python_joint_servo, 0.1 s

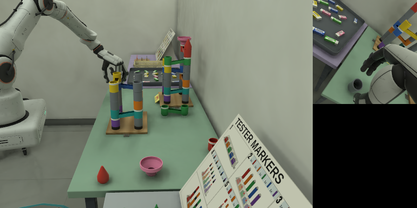R joints -58 46 76 -62 63 81, 539 542 83, 0 0 -100, 97 -24 0, 64, tips 21 24 177, 34 109 178, 9 109 178, -14 57 94, -30 55 84. Torso joints 528. Base. Camera 359 -988 556, 26 89 -38, 96 -28 0
arm.servo_j([-1.012, 0.810, 1.330, -1.080, 1.102, 1.414])
arm.gripper.move(0.064)
arm.move_thumb(0.021, 0.024, 0.177)
arm.move_index(0.034, 0.109, 0.178)
arm.move_middle(0.009, 0.109, 0.178)
arm.move_ring(-0.014, 0.057, 0.094)
arm.move_little(-0.030, 0.055, 0.084)
torso.move(0.528)
base.move(0.000, 0.000, 0.000)

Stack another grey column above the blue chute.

arm.servo_j([-1.012, 0.813, 1.330, -1.081, 1.099, 1.418])
arm.gripper.move(0.061)
arm.move_thumb(0.021, 0.026, 0.177)
arm.move_index(0.034, 0.106, 0.178)
arm.move_middle(0.009, 0.107, 0.178)
arm.move_little(-0.030, 0.056, 0.084)
